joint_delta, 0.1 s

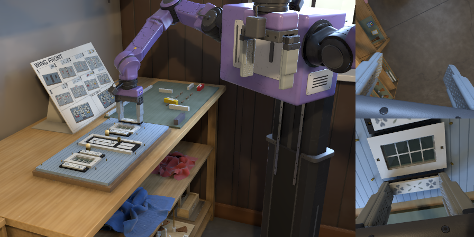R joints 32 100 119 123 61 72 -28, 341 -427 57, 0 0 -100, 57 -82 0, 71. L joints 164 62 41 114 -14 -121 81, 402 301 395, 0 0 -100, 0 100 0, 94. Torso joints 824. Base. Camera 947 816 600, -51 -77 -37, -83 55 -1

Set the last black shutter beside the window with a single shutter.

R500501494497504486501490 B500500500
